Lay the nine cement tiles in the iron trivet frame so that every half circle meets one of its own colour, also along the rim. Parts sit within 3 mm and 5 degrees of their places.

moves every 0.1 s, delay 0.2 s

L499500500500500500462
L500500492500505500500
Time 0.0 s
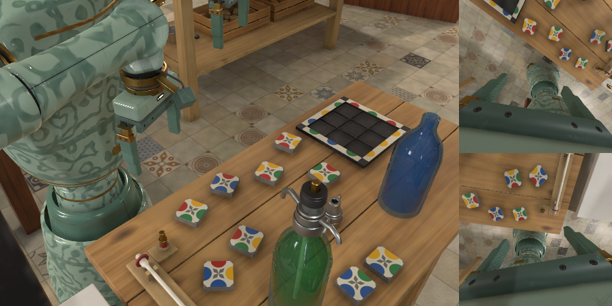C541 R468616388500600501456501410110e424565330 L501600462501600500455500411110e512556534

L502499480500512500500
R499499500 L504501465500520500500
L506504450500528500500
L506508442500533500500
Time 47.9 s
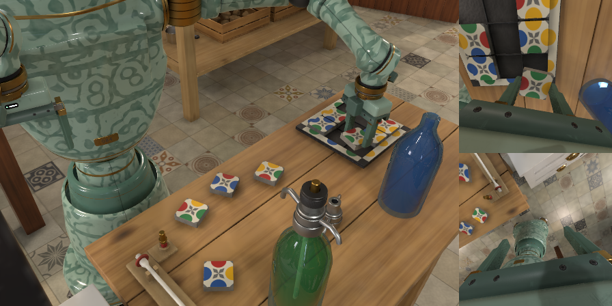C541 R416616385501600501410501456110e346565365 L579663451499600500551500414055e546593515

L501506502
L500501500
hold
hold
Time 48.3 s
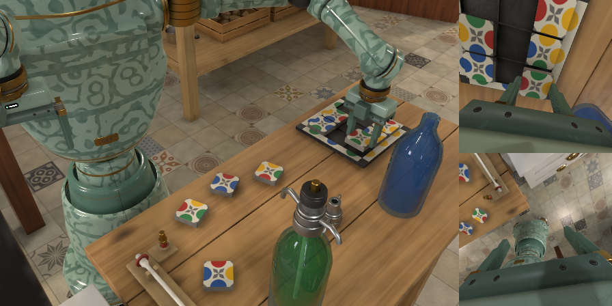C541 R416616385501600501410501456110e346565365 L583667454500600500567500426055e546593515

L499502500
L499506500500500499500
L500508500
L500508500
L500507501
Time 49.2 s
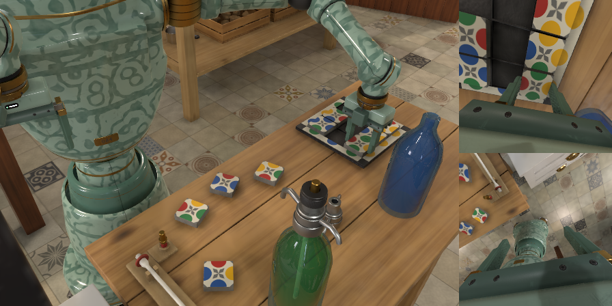C541 R416616385501600501410501455110e346565365 L583672454501600500567499426055e546594514

hold
hold
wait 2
L498488500500501500500
L493478497500503501500
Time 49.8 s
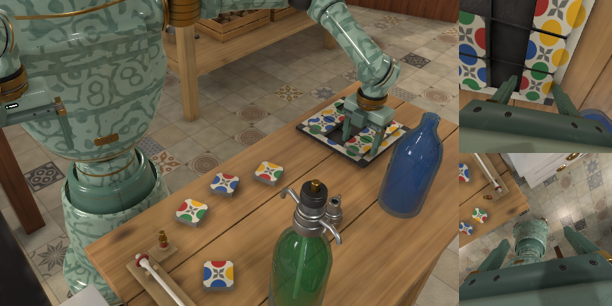C541 R416616385501600501410501456110e346565365 L582672454501600500567499426072e546594514

L478475490500507501500
L465478483500511500500
L458486479500514500500
L453494476500515501500
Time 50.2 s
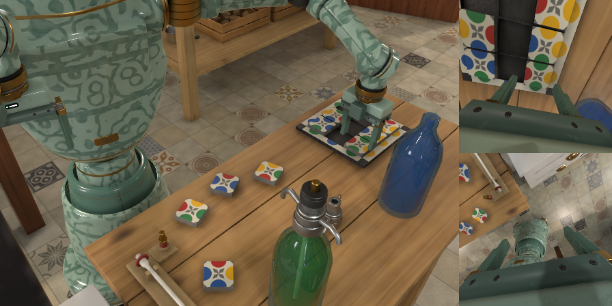C541 R416616385501600501410501456110e346565365 L578665452500600500563500422072e545593516

L452499475500516501500
L452500475501516500500e506499482
L453500476501516500500
L453499476500516501500
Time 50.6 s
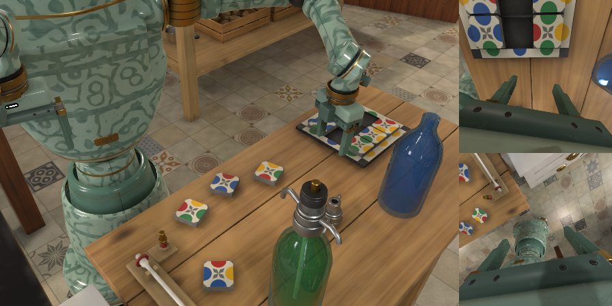C541 R416616385501600501410501456110e346565365 L558661442500600499544499410072e546593513

L452500477500516501500
L453499476500516500500
L453499475500516501500
L453500475500515501500
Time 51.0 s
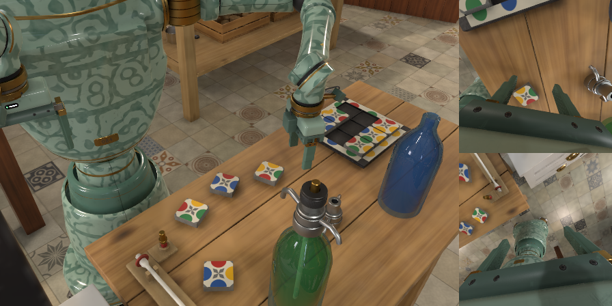C541 R416616385501600501410501456110e347565365 L538661431501600500521500402072e549593503

L453500476499515500500
L453500476499516500500e496500455
L453499476500516501500
L454499476500516501500
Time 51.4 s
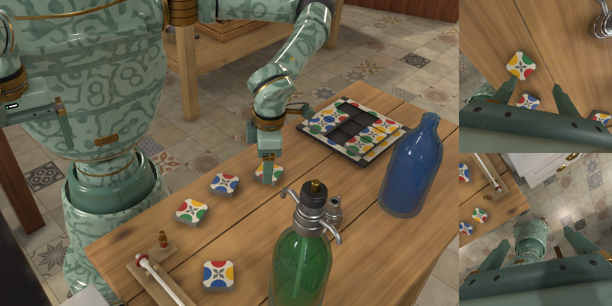C541 R416616385501600500410501456110e347565365 L517661420501600500497500400072e549595485

L454499476500515500500
L455500476500515500500
L457504477499515501500
L463509481499512501500
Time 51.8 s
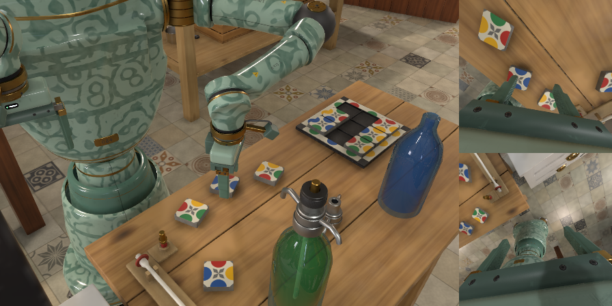C541 R416616385501600500410501456110e347566365 L496661410501600500473501404072e544595463

L476512488500508500500
L489513495500504500500
L497508499
hold
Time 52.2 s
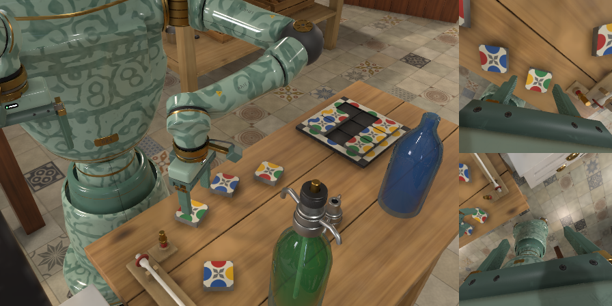C541 R416616385501600501410501456110e347566365 L480665402501600501456501410072e536598447

hold
hold
L498506500499500501500
L495512500
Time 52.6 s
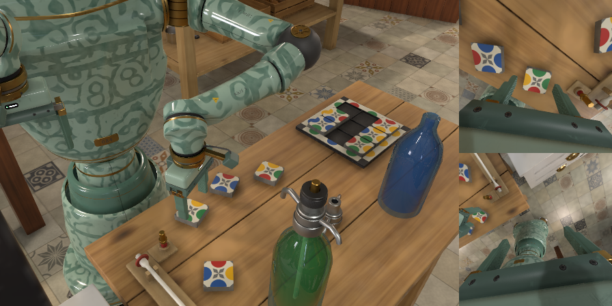C541 R416616385501600501410501455110e346566365 L479667401500600500456500410072e535599447

L496514500499500500500
L499512500499500500500
L500508500
L500504500
